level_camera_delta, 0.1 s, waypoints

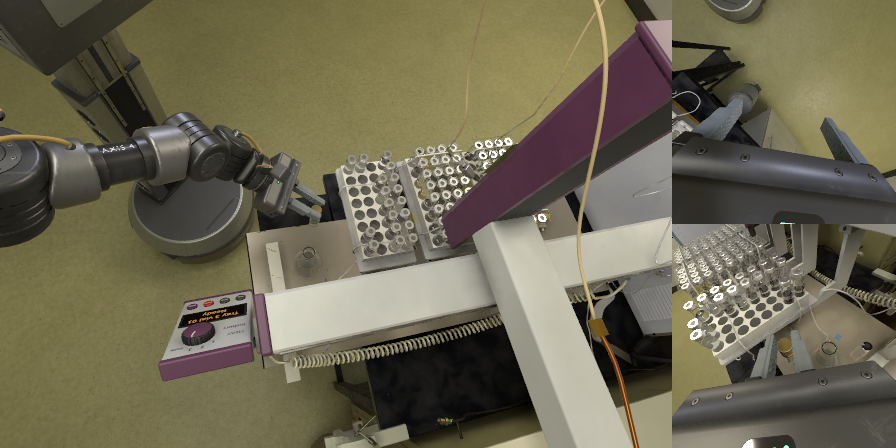R 41 662 293, 80 56 -21, -25 0 -97, 21. L 225 482 898, 0 100 0, 54 0 84, 110. Camera 1769, 11 92 36, 99 -12 0

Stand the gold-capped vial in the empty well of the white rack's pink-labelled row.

R500455500500489500479 L500500500
